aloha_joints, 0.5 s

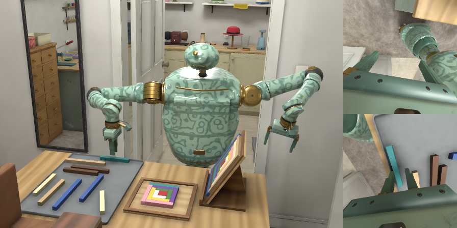R joints 128 106 -120 139 122 -115 -9, 291 -407 64, 1 0 -100, 99 -14 1, 28. L joints 30 112 -27 138 142 -91 47, 259 361 111, -22 -15 -96, -21 -96 20, 110. Torso joints 277. Base. Camera 1842 -63 806, -94 -5 -33, -6 100 2
[0.517, 1.958, -0.478, 2.413, 2.474, -1.585, 0.813, 1.00, 2.240, 1.843, -2.086, 2.422, 2.121, -2.001, -0.159, 0.26, 0.277, 0.000, 0.000, 0.000]

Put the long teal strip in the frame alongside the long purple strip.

[0.516, 1.957, -0.478, 2.414, 2.472, -1.585, 0.815, 1.00, 2.215, 1.948, -2.163, 2.406, 1.977, -1.948, -0.290, 0.26, 0.277, 0.000, 0.000, 0.000]
